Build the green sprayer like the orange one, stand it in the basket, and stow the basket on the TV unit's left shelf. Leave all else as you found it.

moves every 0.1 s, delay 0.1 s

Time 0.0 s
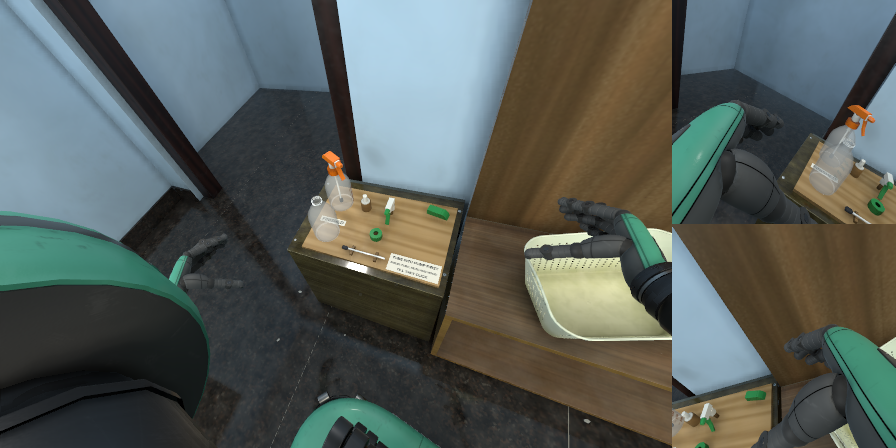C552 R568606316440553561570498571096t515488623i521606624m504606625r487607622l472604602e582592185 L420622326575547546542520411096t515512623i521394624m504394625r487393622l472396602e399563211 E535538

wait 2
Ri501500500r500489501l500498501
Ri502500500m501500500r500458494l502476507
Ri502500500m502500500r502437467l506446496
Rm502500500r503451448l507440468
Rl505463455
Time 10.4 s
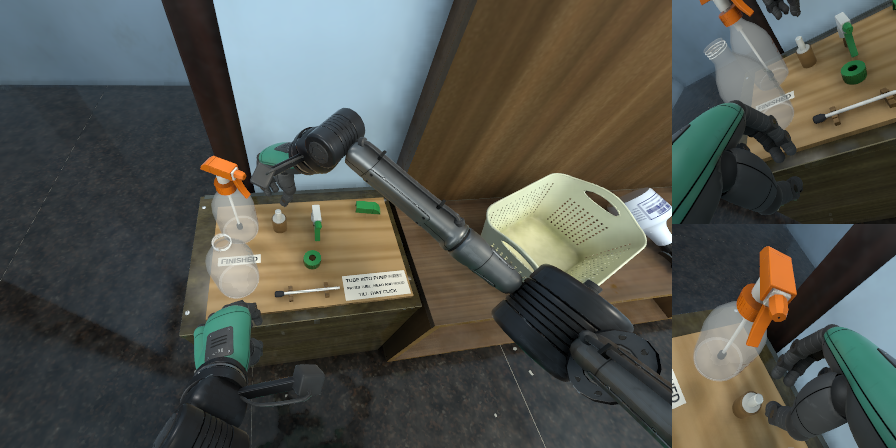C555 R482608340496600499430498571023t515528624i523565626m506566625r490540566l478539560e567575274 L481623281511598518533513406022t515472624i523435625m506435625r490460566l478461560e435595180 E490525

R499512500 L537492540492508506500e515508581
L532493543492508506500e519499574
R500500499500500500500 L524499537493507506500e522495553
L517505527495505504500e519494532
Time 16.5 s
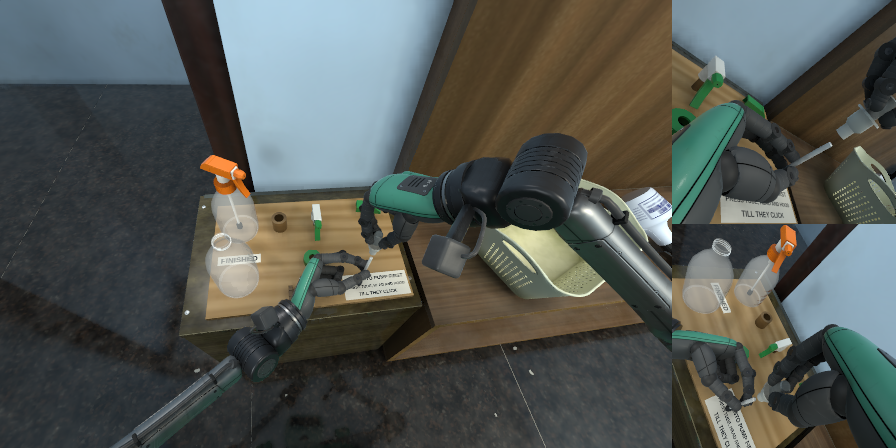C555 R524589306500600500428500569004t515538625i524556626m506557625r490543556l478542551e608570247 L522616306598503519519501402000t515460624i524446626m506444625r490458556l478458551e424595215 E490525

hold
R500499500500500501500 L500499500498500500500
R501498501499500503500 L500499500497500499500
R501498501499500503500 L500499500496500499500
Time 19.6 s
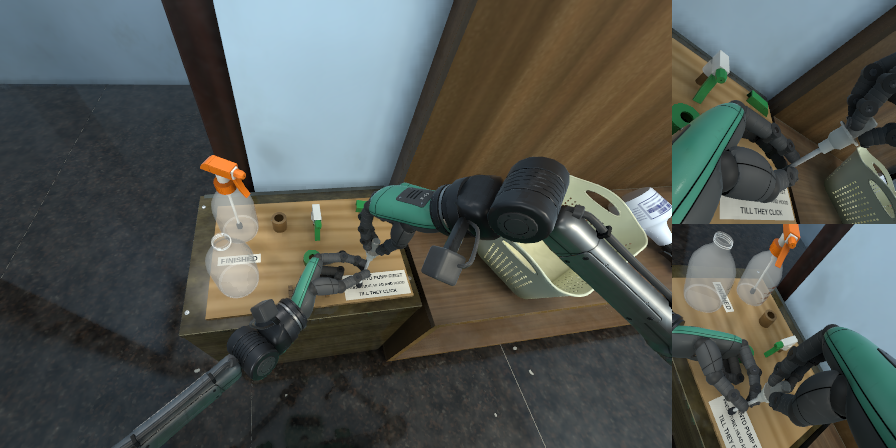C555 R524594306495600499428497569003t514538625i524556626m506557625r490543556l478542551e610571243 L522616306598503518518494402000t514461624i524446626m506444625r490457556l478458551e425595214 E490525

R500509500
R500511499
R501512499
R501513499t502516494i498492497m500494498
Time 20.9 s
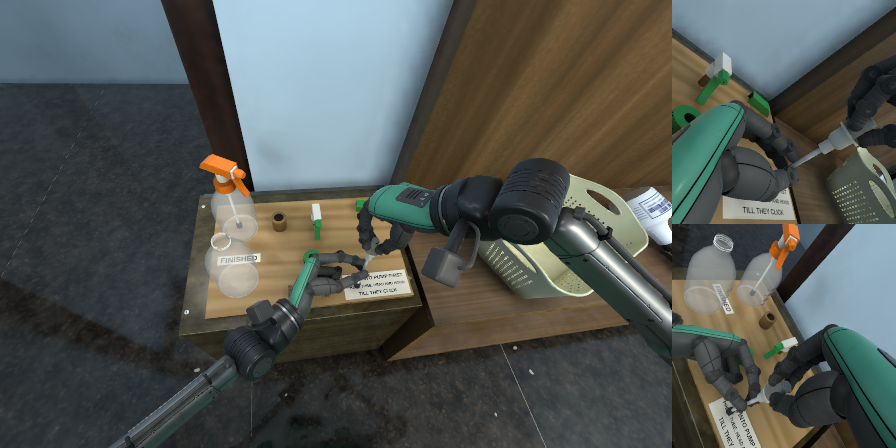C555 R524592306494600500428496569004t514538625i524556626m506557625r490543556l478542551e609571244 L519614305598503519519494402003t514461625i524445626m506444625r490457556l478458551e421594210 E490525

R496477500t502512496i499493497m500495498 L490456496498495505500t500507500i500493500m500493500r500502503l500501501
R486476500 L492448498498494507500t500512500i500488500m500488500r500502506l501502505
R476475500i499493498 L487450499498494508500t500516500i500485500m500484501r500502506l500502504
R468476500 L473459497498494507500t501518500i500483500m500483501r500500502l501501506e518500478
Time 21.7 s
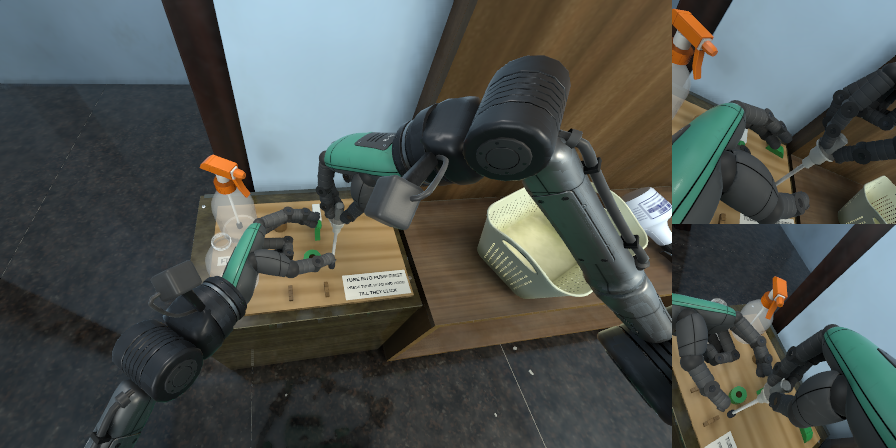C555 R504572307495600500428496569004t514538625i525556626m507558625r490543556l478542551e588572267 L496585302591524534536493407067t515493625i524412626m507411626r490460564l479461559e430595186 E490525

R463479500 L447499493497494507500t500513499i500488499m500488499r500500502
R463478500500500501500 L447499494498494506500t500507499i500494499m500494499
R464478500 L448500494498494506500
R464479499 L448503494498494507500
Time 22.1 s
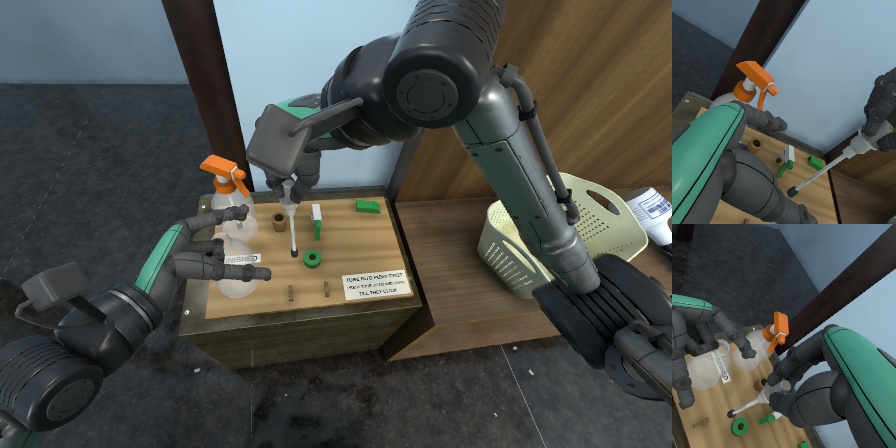C555 R489563307494600500428496569004t514538625i525556626m507558625r490543556l478542551e571568278 L472585300584535541546494411096t515509624i524399626m507396625r490460566l479461560e417588178 E490525

R464480499 L451509494497494507500
R464481500e468480515 L461523495497494507500
R466483500e477474515 L473537496498494507500
R472488500e486474513 L489544499498495507500
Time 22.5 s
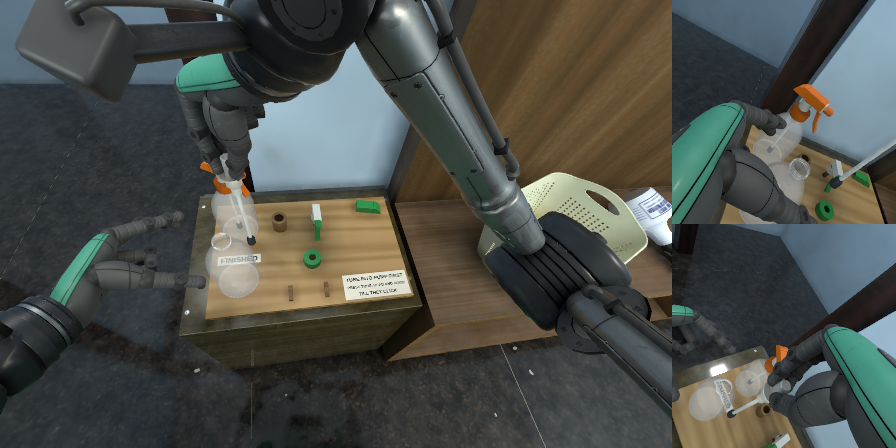C555 R473554307494600499428496569004t514538625i525556626m507558625r490543556l478542551e558559285 L453592298576545547554496416096t515510624i524397625m507396625r490460566l479461560e412582171 E490525

R479494500t503514496i498492497m499494498e493479510 L502544502497495506500
R487501500t503515495i497491497m499493497e499488505 L510533506498496505500
R495505500t503514495i497492497m499494497e503494502 L512521508499498503500
R499504500t502512496i498493497m500495498 L508509506
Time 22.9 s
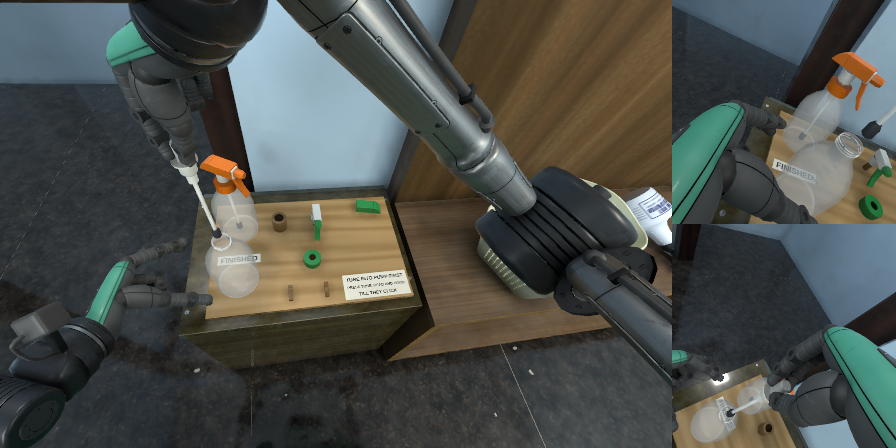C555 R465553307494600500428496569003t515538625i524556626m506557625r490543556l478542551e556552288 L454609299569552550559498419096t515510624i524397625m507396625r490460566l479461560e422588172 E490525

L503503502
Rm500496498 L501500500
hold
hold
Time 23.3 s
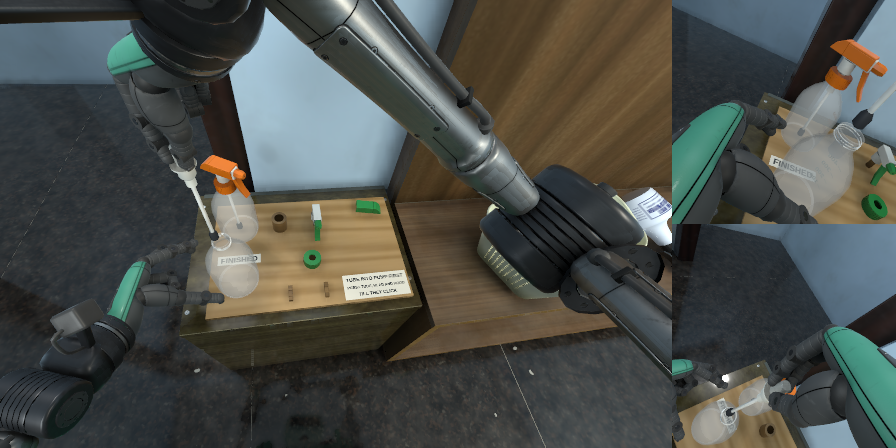C555 R465554307494600500428496569004t515538625i524556626m506557625r490543556l478542551e557553288 L455611301569553550559498420096t515510624i524397625m507396625r490460566l479461560e423589173 E490525

hold
R501502500 L505503504t500498500i500502500m500503500
R501504501 L511506508t500495501i500501500
R501504501501500499500 L513508509501500500500t500490502i500503501m500505501r500500498l500500498
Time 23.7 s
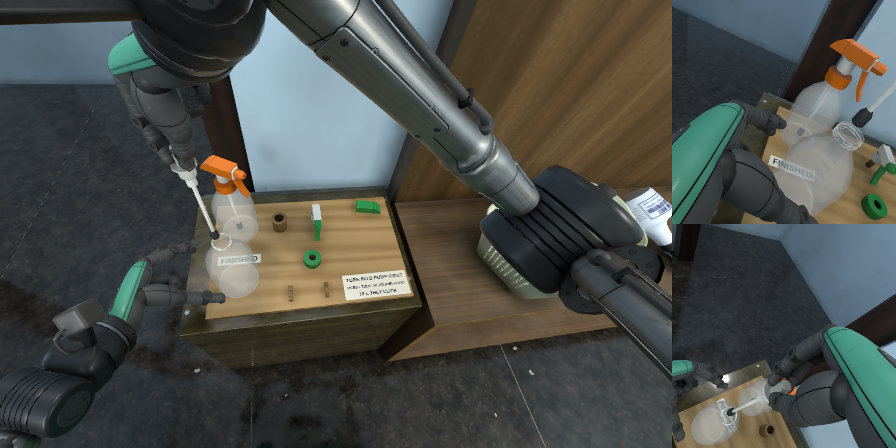C555 R465554307494600500428496569004t515538625i524556626m506557625r490543556l478542551e557553288 L456611301569553550559498420096t515509624i524398625m507397625r490460566l479461560e424589173 E490525

R501505501 L512508508t500501500i500501500m500501500r500500501l500501500
R501512500 L509506507t500503500i500501500r500500501l500500501
R500522500 L507505506l500500501
R500531500 L506505505
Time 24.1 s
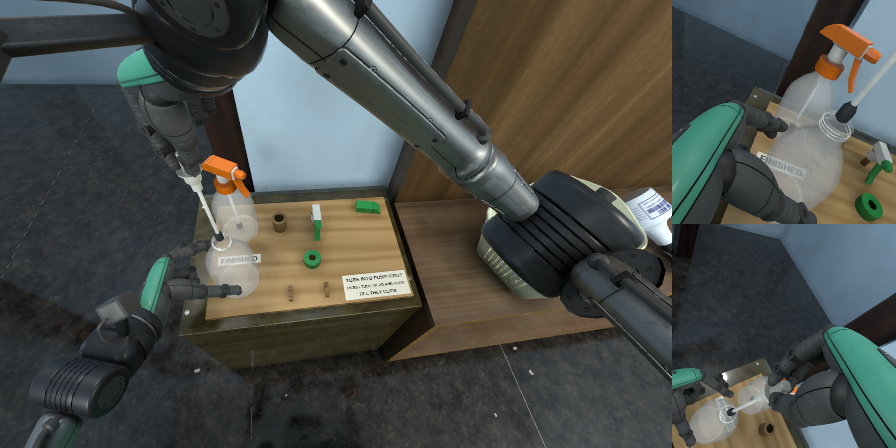C555 R465559308495600501428496569004t515538625i524556626m506557625r490543556l478542551e559556287 L461615305569552550559499420091t515507625i523403627m507400625r490460566l479461560e430593177 E490525

R500536500 L506504504i500497499
R500539499 L504502502
R500539499 Li500497499
R500538500e510514491
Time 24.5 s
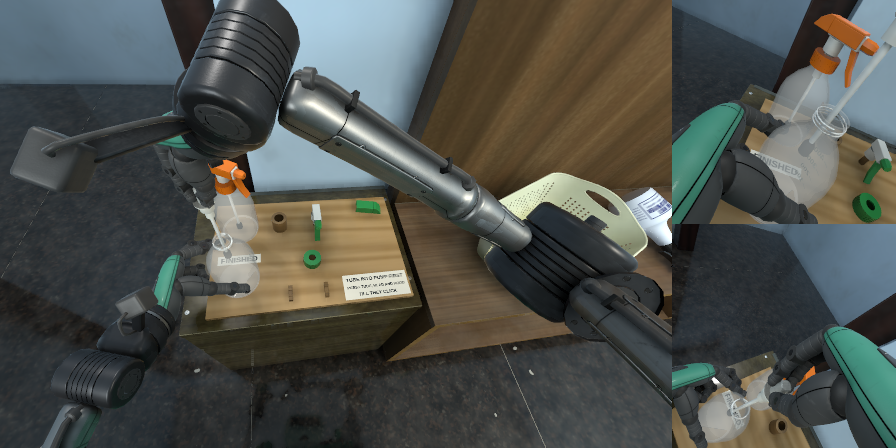C555 R465575307495600500428496569004t515538625i524556626m506557625r490543556l478542551e563564282 L463616307569552550559499420090t515507624i523404627m507400625r490460566l478461560e432594179 E490525

R500536500e510511492 Li501494498
R500530500 Li501493497
R500521500 Li500496498
R500511499t501511496m500495498
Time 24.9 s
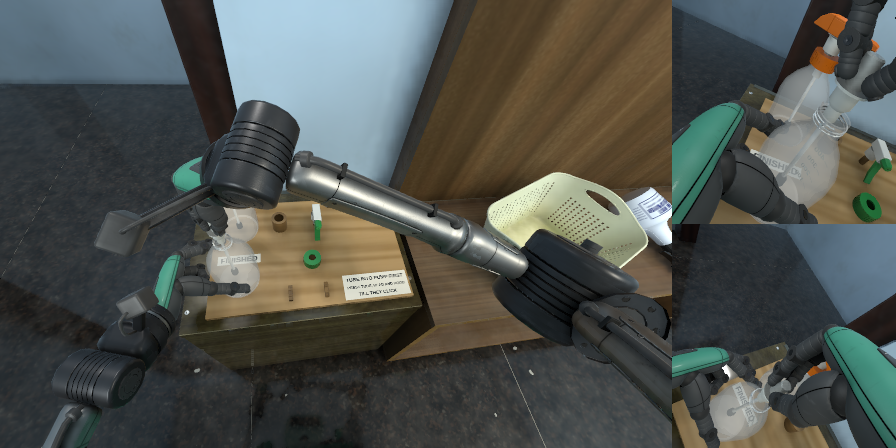C555 R465589308495600500428496569003t515538625i524556626m506557625r490543556l478542551e566568279 L463616307569552550559499420091t515507624i524403627m507400625r490460566l478461560e432594178 E490525

R500503500 Li500497499
R500500500 Li501495498
Li501494497
Li501494497
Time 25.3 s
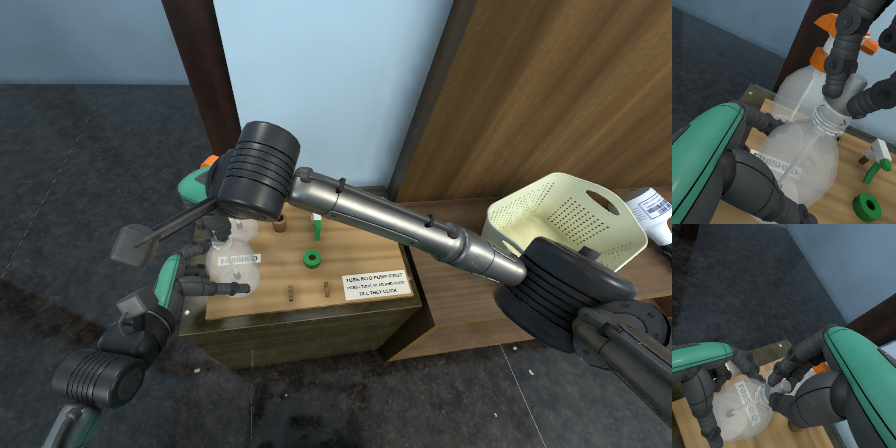C555 R465591308495600501428496569004t514538625i524555626m506557625r490543556l478542551e566568279 L463616307569552550559499420091t515507624i524403627m507400625r490460566l478461560e432594179 E490525

R500502500 Li500496498
R500504500
R500505500 Li500497499
R500505500
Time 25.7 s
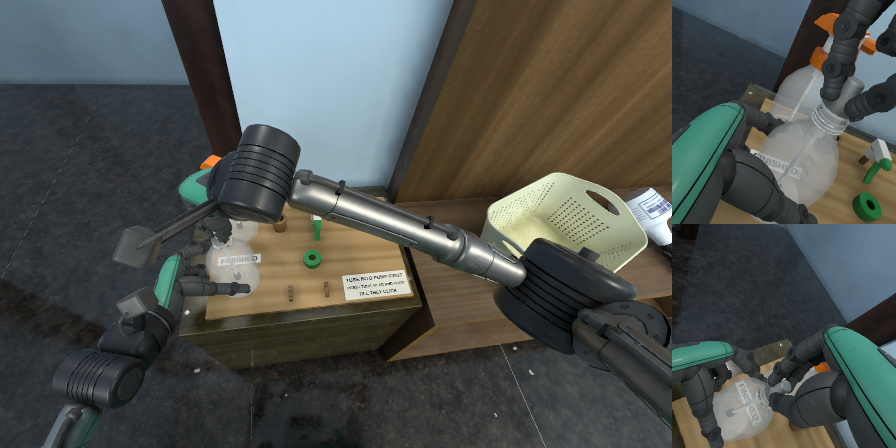C555 R465592308495600501428496569004t514538625i524555626m506557625r490543556l478542551e566569278 L463616307569552550559499420091t515507624i523402627m507400625r490460566l478461560e432594178 E490525

R500505499
R500499500t501513496i498492498
R500499500t501514496m500495498
Ri498492497
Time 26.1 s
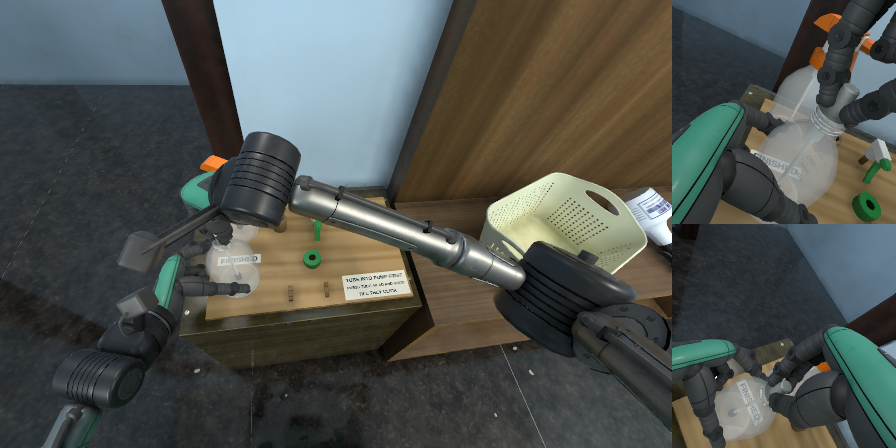C555 R465593308495600501428496569004t514538625i524555626m506557625r490543556l478542551e566569278 L463616307569552550559499420091t515507624i523402627m507400625r490460566l478461560e432594179 E490525

hold
hold
hold
Rt502512496i498494498m500495498 Lt500499500i500495499m500502500
R500499500t501505498i499497499m500498499 Lt500496500i500498499m500505500
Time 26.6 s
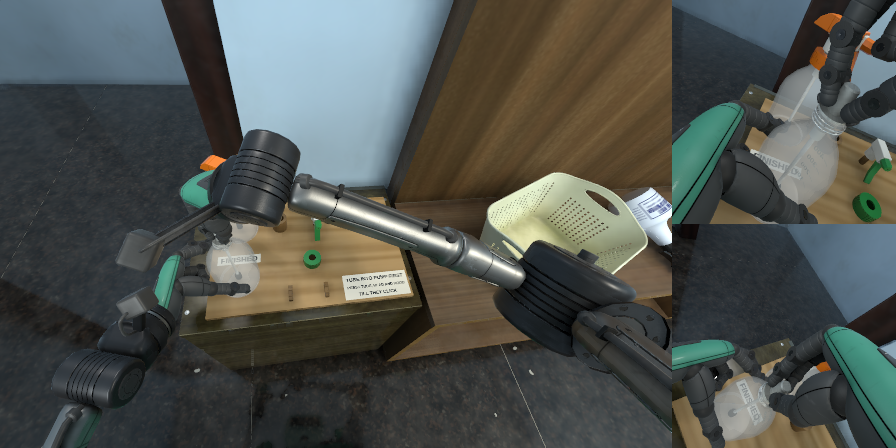C555 R465593308495600501428496569003t514538625i524555626m506557625r490543556l478542551e566569278 L463616307569552550559499420091t515507625i523401626m507400625r490460566l478461560e432594178 E490525

R500498500t500499500i500501500m500501500 Lt500496500m500506500
R500495500t500499500 Lt500496499i500503499m500505500
R500486500t500499500i500501500m500502500 Lt500496499i500503499m500505500
R502478500500499500500t500498500i500502500m500502500 Lt500495500i500504500m500505500
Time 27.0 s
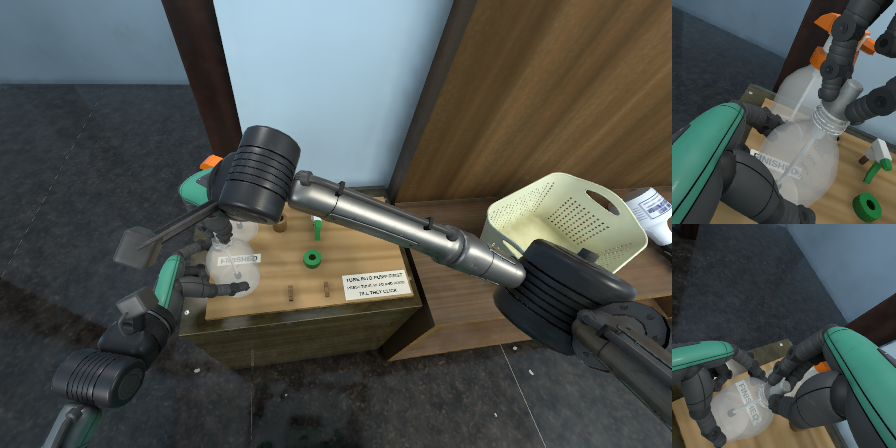C555 R465590308495600501428496569007t514535625i525557626m506559625r490543556l478542551e566568279 L463616307569552550559499420081t515501624i523403625m507407625r490460566l478461560e432594178 E490525

R507475502500492499500t500495500i500505500m500505500 Lt500493500i500505500m500505500
R513476505500485499500t501491499i499511499m500511500r500498503l500500503 Lt500493500i500506500m500505500
R519481507500482500500t501487499i499514499m500515500r500498507l501498505 Lt500499500m500500501
R524486508501481500500t501485500i500516500m500517501r500498506l501497506 Lt500497500i501500500m500501500
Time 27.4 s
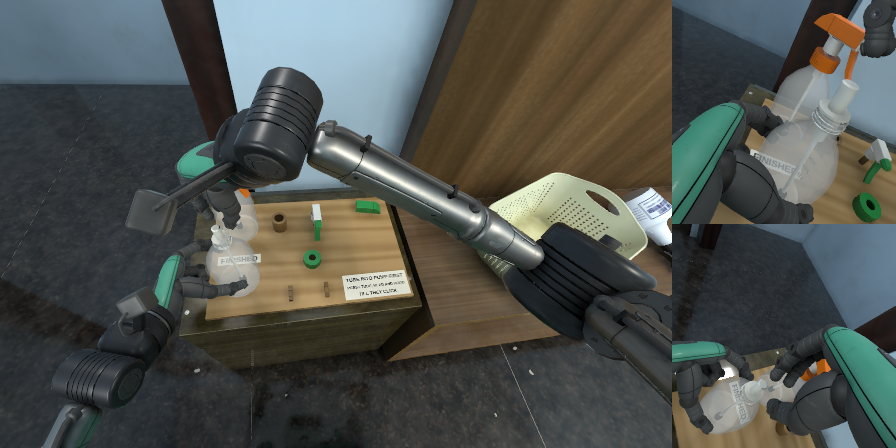C555 R470580310495600500417496555027t515527624i524567625m506570625r490541559l478541554e570564281 L463616307569552550559499420075t515498624i523408625m507409625r490460566l478461560e432594178 E490525

R526492509501481499500i500511500m500510500r500500502l500499503 Lt500489501i500503501m500505500r500500499l500500499
R526498509500481499500t500494500m500503500r500500502l500500502 Lt501480500i500507501m500509499r500500497l501500497
R525508509500480499500m500499500r500500502l501499502 Lt501476499i499511500m500512498
R523516509500480499500r500499503l501499503 Lt501478499i499511500m500512499r500500497l501499497
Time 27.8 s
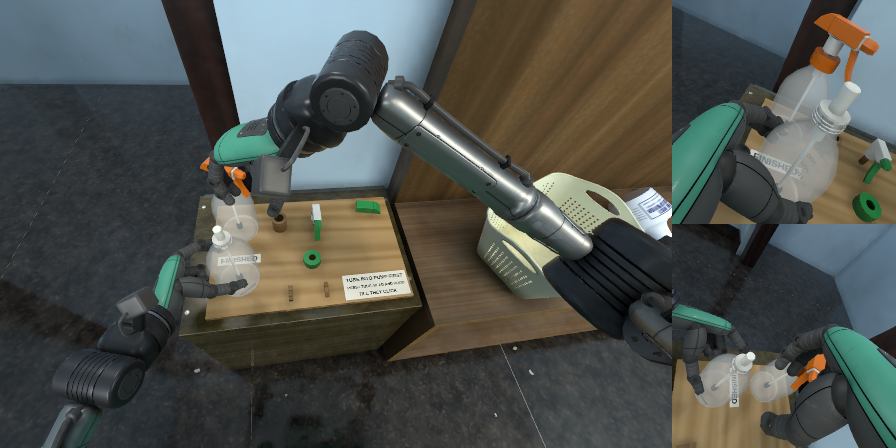C555 R481580313496600500404497529047t515516624i524578625m506579625r490540563l478540558e580561280 L463616307569552550559499420071t515495624i524409626m507409625r490460564l479461557e432594179 E490525

R519521507500481499500r500500502l500500501 Lr500500497
R516524506500481499500r500500502l500500501 Lt501478499r500500497l500500498
R513526504500481499500 Lr500500497l500500498
R512527504500481499500
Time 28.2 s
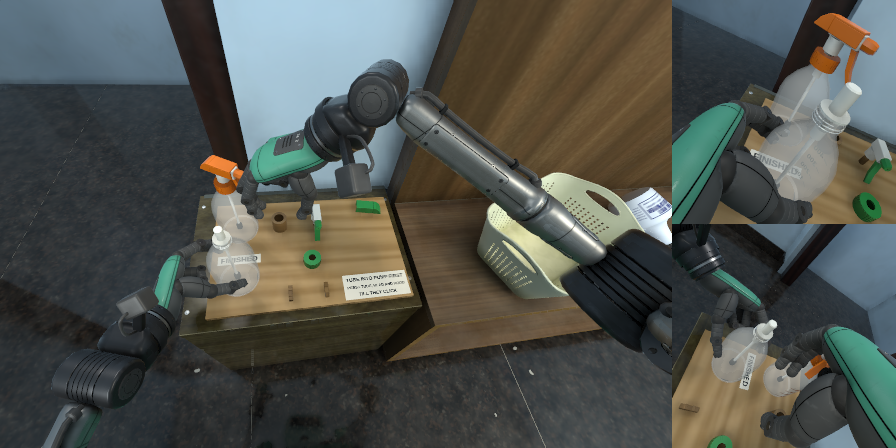C555 R489590316498600499400498500047t515516624i524578625m506578625r490540566l479539560e583563277 L463616307569552550559499420070t515495625i524410625m507410625r490460560l479460555e432594178 E490525

R511527504501480499500 Lr500499497l500499498
R511527504501480500500
R511527504500481500500
R511527504500481499500 Lr499499498l500499498
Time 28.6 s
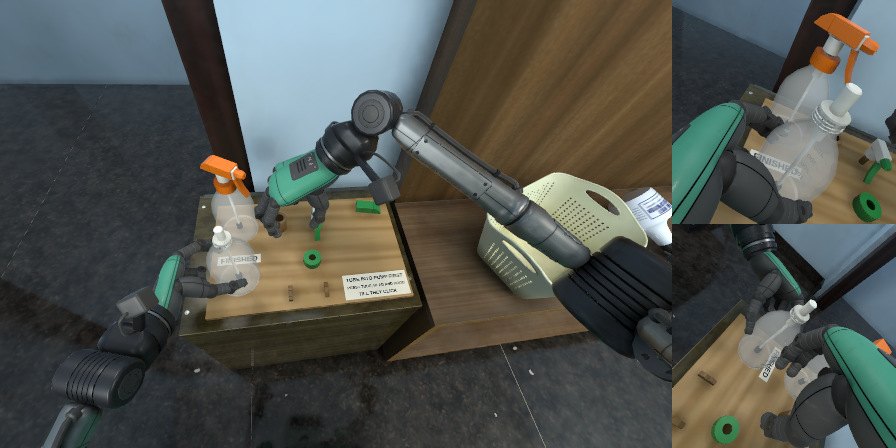C555 R494602318498600499404498472047t515516624i524578625m506578625r490540566l479539560e580565277 L463616307569552550559499420070t515495625i524410625m507410625r491459558l479459553e432594178 E490525

R511526503501480499500
R510526503501480499500
R509527504501481499500 Lr500498499
R508527503501482499500
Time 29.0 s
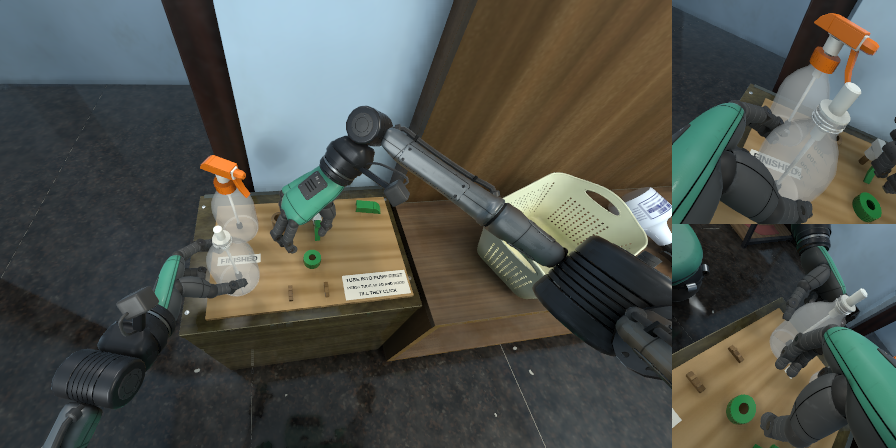C555 R498614319499600499416499445047t515516624i524578625m506578625r490540566l479539560e575566278 L463616307569552550559499420070t515495625i524410625m507410625r490458556l478458551e432594178 E490525

R506526502501486499500
R503523501500491500500
R501514500500496500500
hold
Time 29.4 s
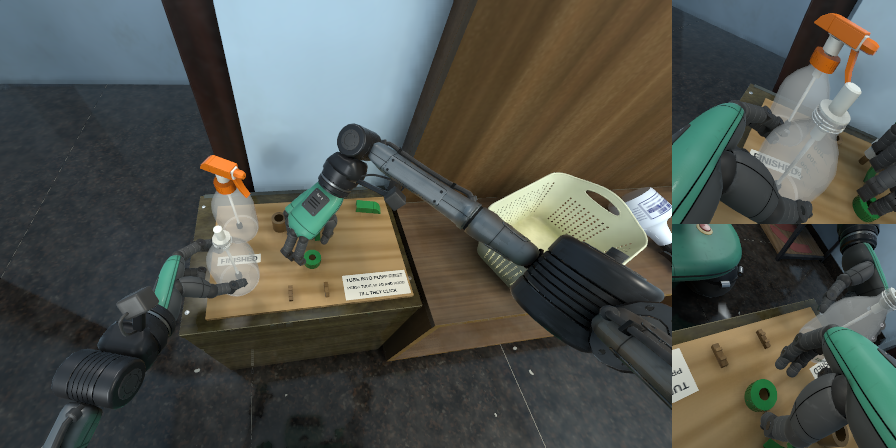C555 R500623320500600499426499433047t515516624i524578625m506578625r490540566l479539560e570567279 L463616307569552550559499420070t515495625i524410625m507410625r490457555l478458551e432594178 E490525

hold
hold
R501507498t500501500i500498500m500498500e501499500
R501515497t500505500r500500499l500500499e500502499
R501516498t500501500r500501500l501500500
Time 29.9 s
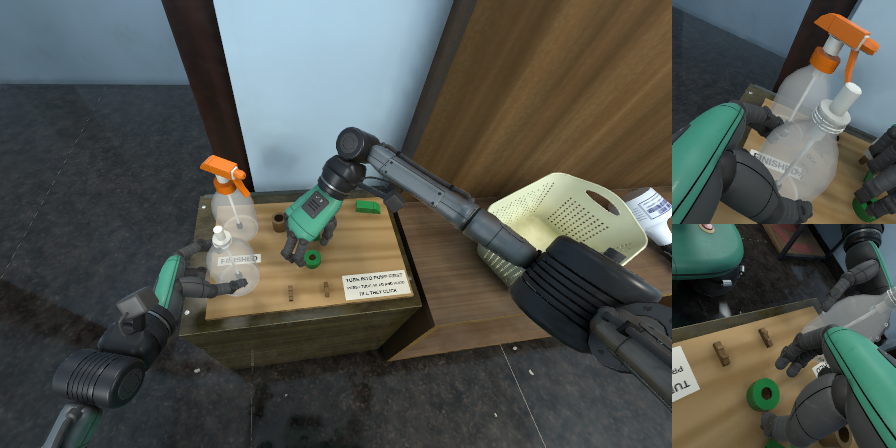C555 R500626320500600500426500433046t515516624i524577625m506577625r490540566l479539560e571568278 L463616307569552550559499420070t515495625i524410625m507410625r490457555l478458551e432594179 E490525

R500513499r500501500
R500506500r500500501
hold
hold
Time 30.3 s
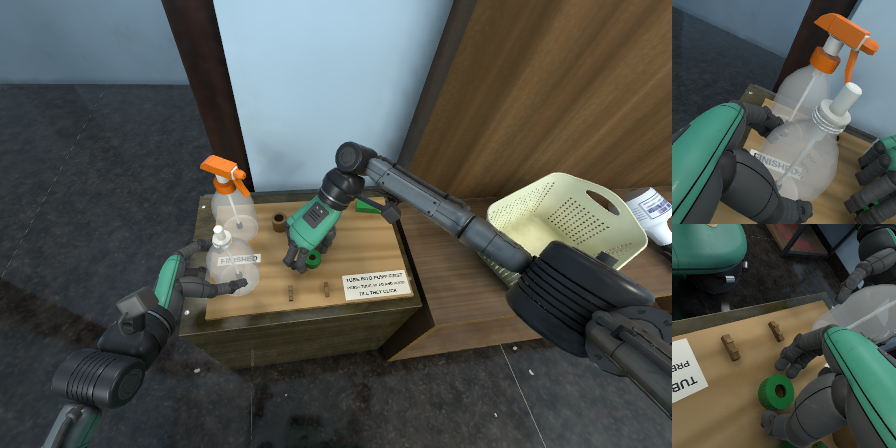C555 R500630319500600500425500433044t515517624i524576625m506576625r490540566l479539560e570569278 L463616307569552550559499420070t515495625i524410625m507410625r490457555l478458551e432593178 E490525

hold
R501500500t500503500i500498500m500497500
Rt500505500i500495500m500495500
Rm500495500
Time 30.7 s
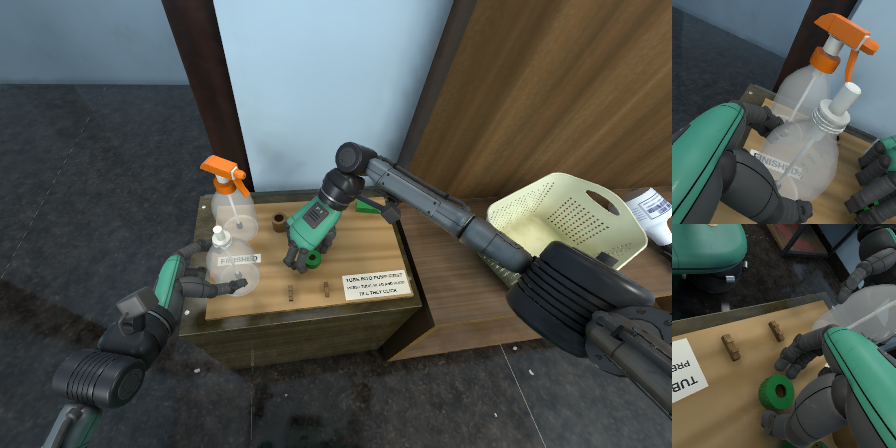C555 R500630319500600500425500433039t515520624i524574625m506573625r490540567l479539560e570569278 L463616307569552550559499420070t515495625i524410625m507410625r490457555l478458551e432594178 E490525

Rt500504500i500496500m500495500
Rt500504500i500496500m500495500
Rt500504500i500496500m500495500
Rt500499500i500496500m501500500
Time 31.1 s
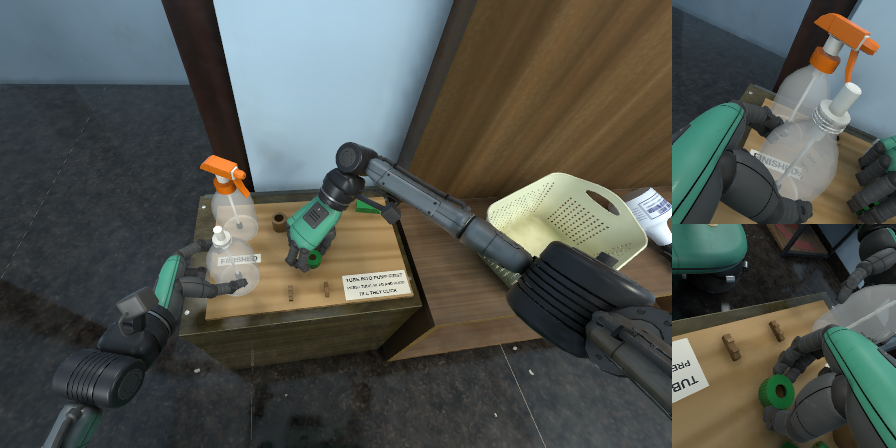C555 R500630319500600500425500433031t515523625i524569625m506569626r490540567l479539560e570569278 L463616307569552550559499420070t515495625i524410625m507410625r490457555l478458551e432594178 E490525

Ri500495500
Rt500507499i500499500m500497499r500500499
Rt501516497i499497499m499493498r500500497l500500498
R500498500500499500500l500500497
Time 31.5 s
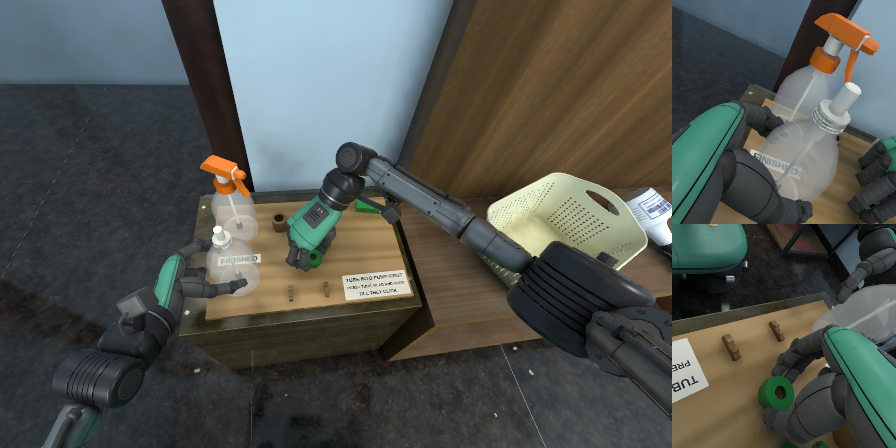C555 R500630319500600500425500433030t515523625i524568626m506569625r490540565l479539559e570569278 L463616307569552550559499420070t515495625i524410625m507410625r490457555l478458551e432594178 E490525

R500488500500498500500i499495499m500492498r500500497
R499476500500496500500t501514496i499493498m500492497r500500497l501500497
R499465500500491500500m500491497r500500497
R498458498500485500500t501515496r500500497l500500498
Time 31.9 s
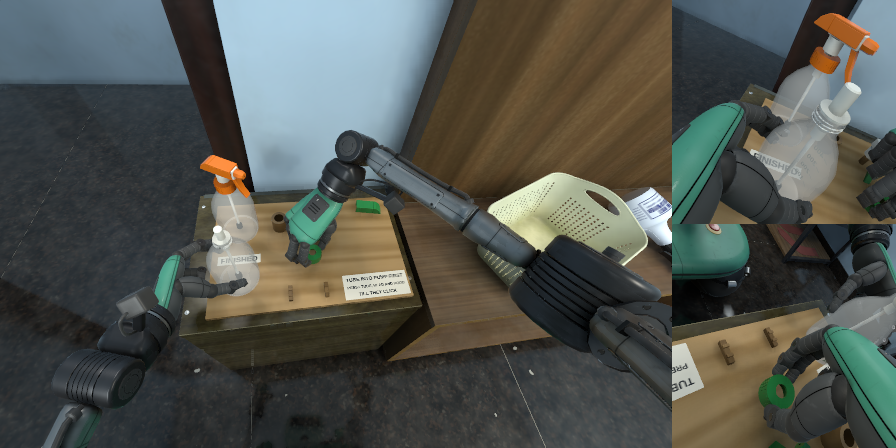C555 R500621319500600500431500428029t515524624i524567625m506568625r490540561l480539555e570566280 L463616307569552550559499420070t515495625i524410625m507410625r490457555l478458551e432594178 E490525

R493455497500483500500t501517496r500500497l500500498
R488456496500482500500t502519496i499492498m500490497l500500498
R481459493499482499500t502520495i499491498m500489496r500501497l500501498
R475463491500482499500e471479513
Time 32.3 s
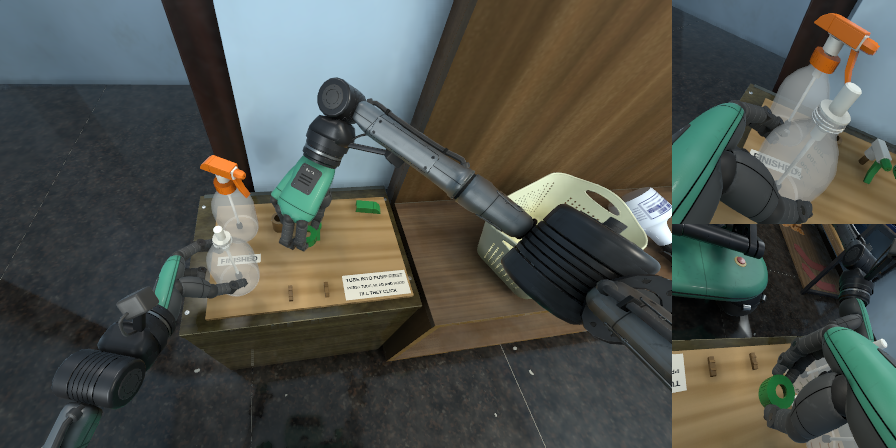C555 R495602317500600500452500412028t515524624i524567625m506568625r491540558l479539553e563559285 L463616307569552550559499420070t515495625i524410625m507410625r490457555l478458551e431594178 E490525

R469468489500482500500l500501499e468475512
R466471488500482500500r499501499l500501499e466469511
R464474487500482500500e463465509
R463476487499482500500e459463505
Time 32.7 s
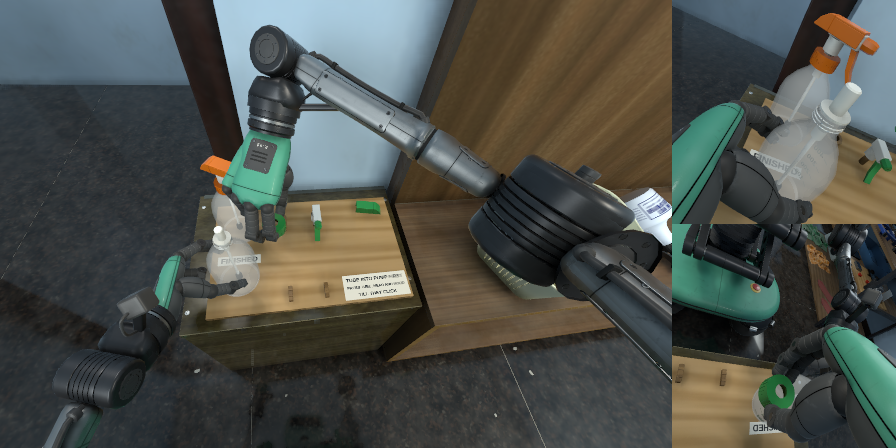C555 R480590312500600500478500402028t515524624i524567625m506568625r490541557l478541552e548546290 L463617307569552550559499420070t515495625i524410625m507410625r490457555l478458551e432594179 E490525

R464478487499483500500r500502499l500501499e457466500
R467482488500485500500e457471494
R475492492501488500500e466481492
R485502495500492500500e477490493
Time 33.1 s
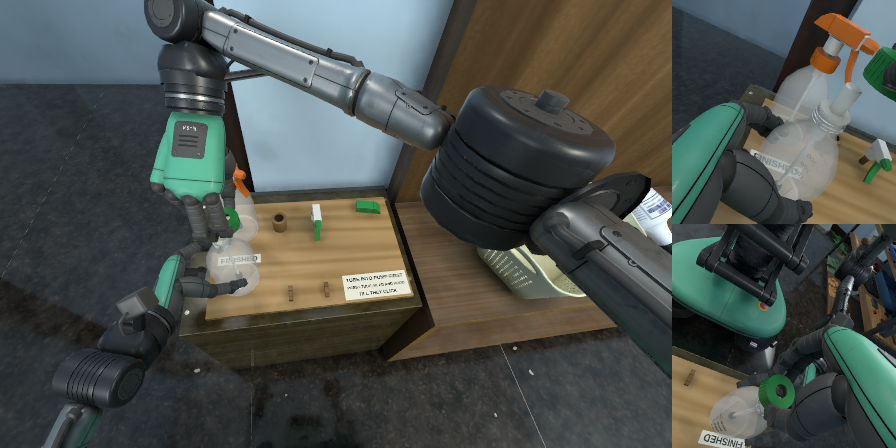C555 R467582308500600500500500400028t515524624i524567625m506568625r490543556l478542551e531534288 L463616307569552550559499420070t515495625i524410625m507410625r490457555l478458551e432594179 E490525

R493505498e489497496
Re497498498
R500500499501500501500
hold
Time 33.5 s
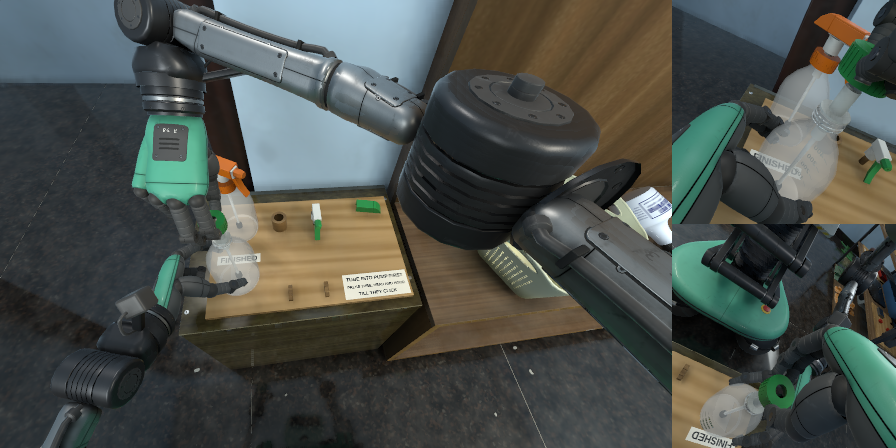C555 R465583307500600500504500400028t515524624i524567625m506568625r490543556l478542551e528532287 L463616307569552550559499420070t515495625i524410625m507410625r490457555l478458551e432594178 E490525

R501500500500500500500
hold
hold
R500500500
R500501502
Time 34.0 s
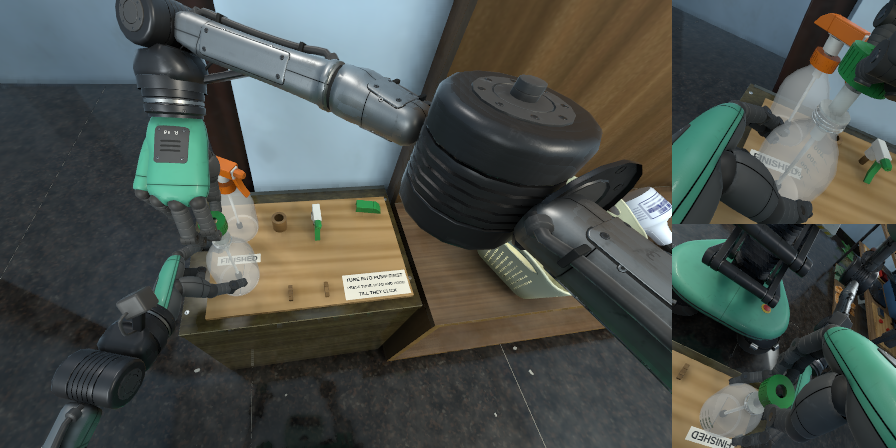C555 R465583307500600500504500400028t515524624i524567625m506568625r490543556l478542551e528532287 L463616307569552550559499420070t515495625i524410625m507410625r490457555l478458551e432593178 E490525

R500503503
R500504503
R500505501
R500505500
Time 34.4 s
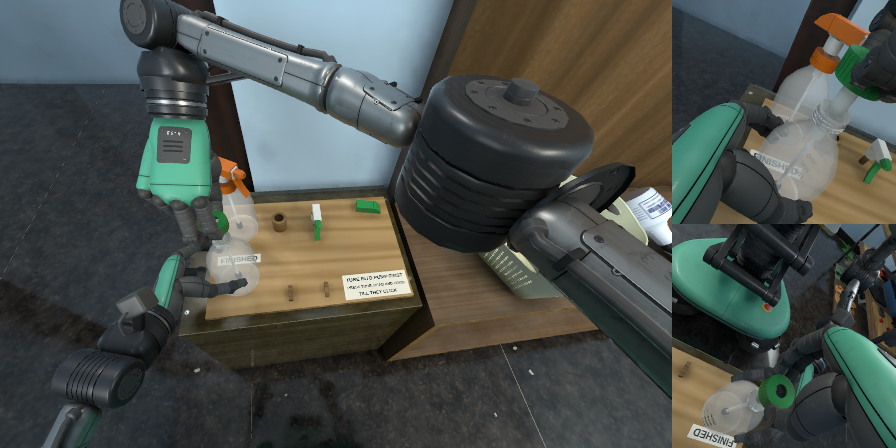C555 R465585308500600500504500400028t515524624i524567625m506568625r490543556l478542551e527533286 L463616307569552550559499420070t515495625i524410625m507410625r490457555l478458551e432593178 E490525

R500505500
R500505500
R500505500
R500505500
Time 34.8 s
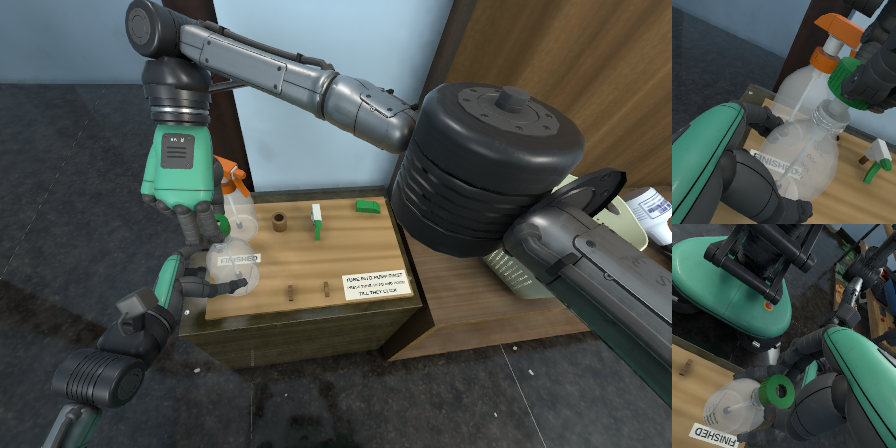C555 R465587308500600500504500400028t515524624i524567625m506568625r490543556l478542551e527534286 L463616307569552550559499420070t515495625i524410625m507410625r490457555l478458551e432593178 E490525

R500505500
R500505500
R500505500
R500505500
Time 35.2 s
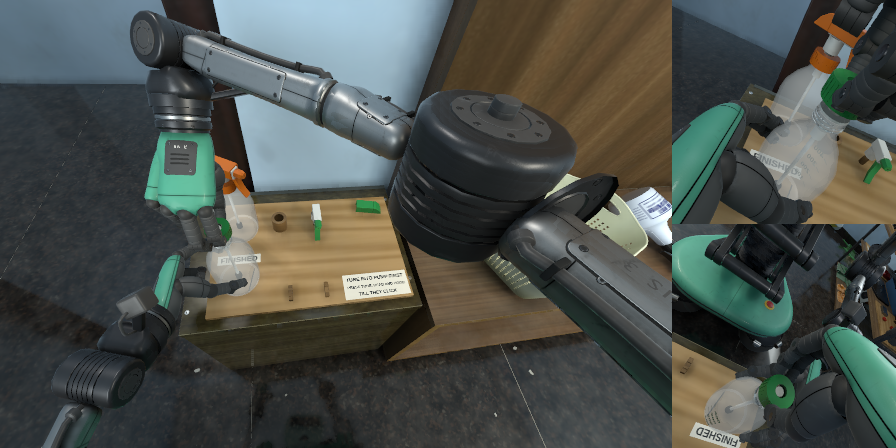C555 R465590308500600500504500400028t515524624i524567625m506568625r490543556l478542551e526535286 L463616307569552550559499420070t515495625i524410625m507410625r490457555l478458551e432593178 E490525

R500505500
R500505500
R500506499
R500506499
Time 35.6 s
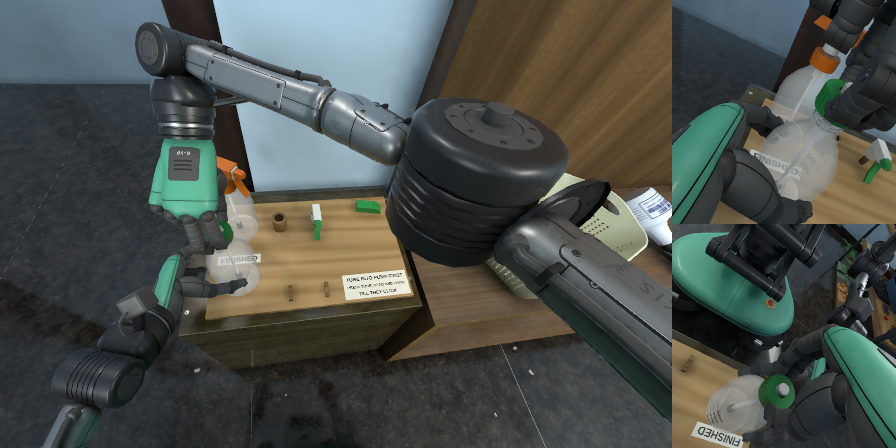C555 R465592309500600500503500400028t515524624i524567625m506568625r490543556l478542551e526537285 L463616307569552550559499420070t515495625i524410625m507410625r490457555l478458551e432593178 E490525

R500505500
R500505500
R500506500
R500500500
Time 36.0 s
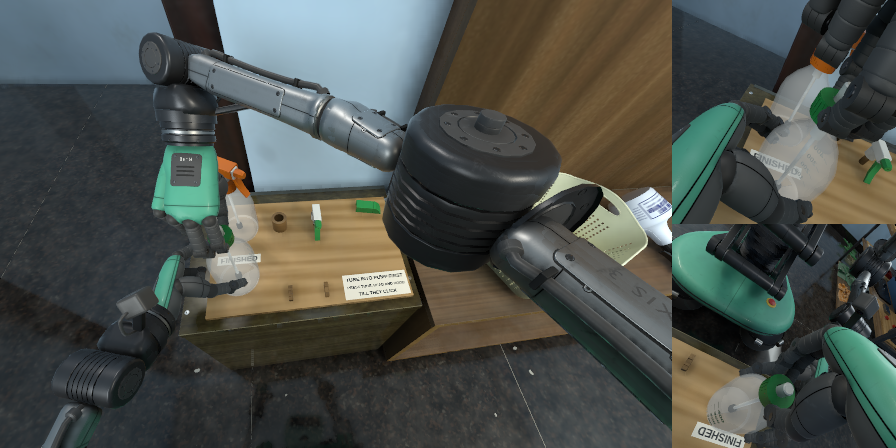C555 R465594308499600500504500400028t515524624i524567625m506568625r490543556l478542551e525538285 L463616307569552550559499420070t515494625i524410625m507410625r490457555l478458551e432594179 E490525

R500499501500500500500
hold
R500500500
hold
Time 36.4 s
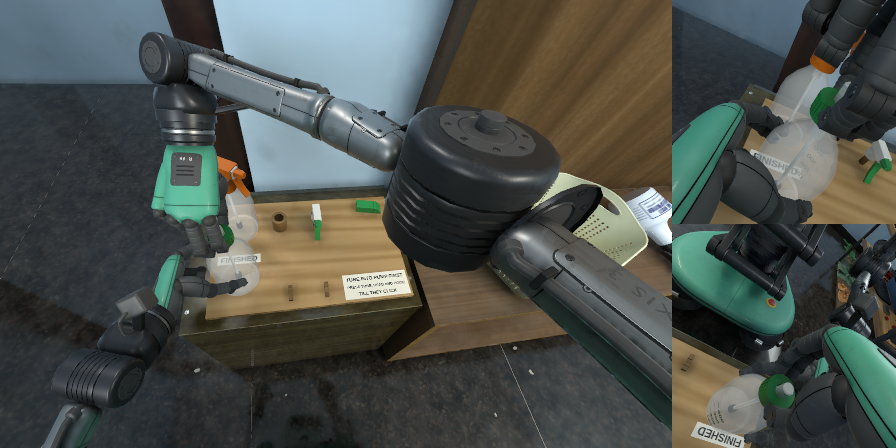C555 R465594308499600499504500400028t515524624i524567625m506568625r490543556l478542551e526537285 L463616307569552550559499420070t515494625i524410625m507410625r490457555l478458551e432594179 E490525

hold
R500500500500517500500
R500501500500535500500t501521494i498490497
R501501501500546501500e556510515
R501501501500550501500
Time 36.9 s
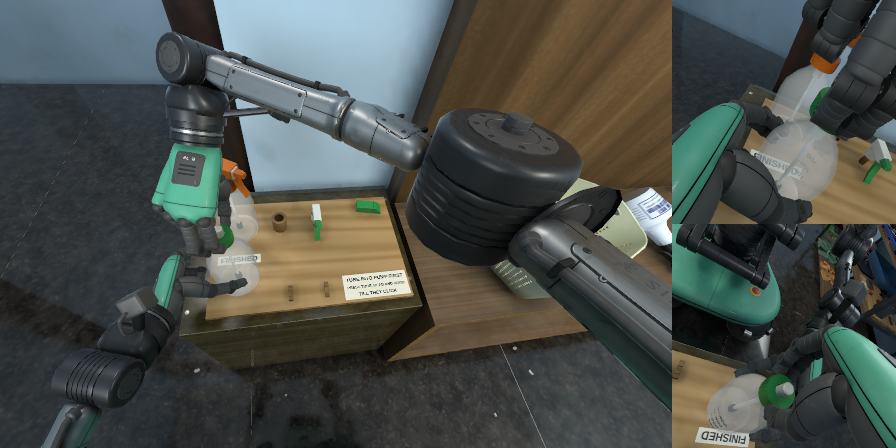C555 R465594308500600500471500404028t515525624i524567625m507568625r490543556l478542551e540540290 L463616307569552550559499420070t515494625i524410625m507410625r490457555l478458551e431593179 E490525

R501501500499551501500
R501501500499551501500e553502503
R500501500500551500500
R500501500500550500500
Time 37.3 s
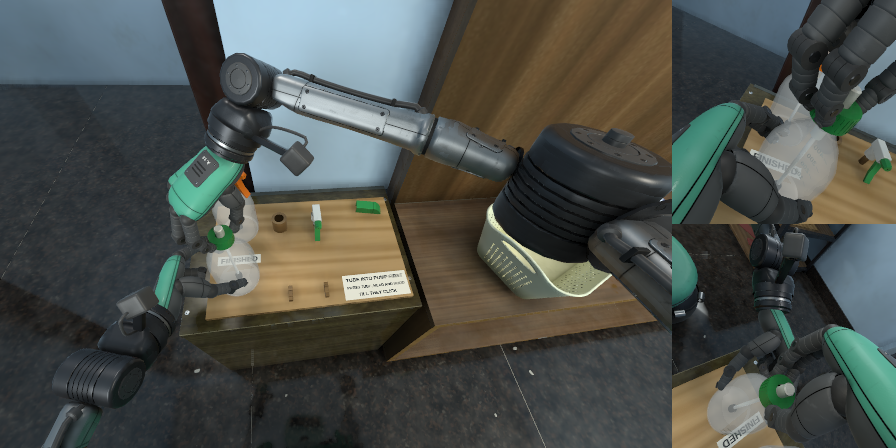C555 R465594309500600500414500450028t514525624i524567625m507568625r490543556l478542551e562541291 L463616307569552550559499420070t516494625i524409625m507410625r490457555l478458551e431594179 E490525

R501501500500547501500e530485499
R501501500500543501500
R500501500500541501500e511492499
R500500500500541501500
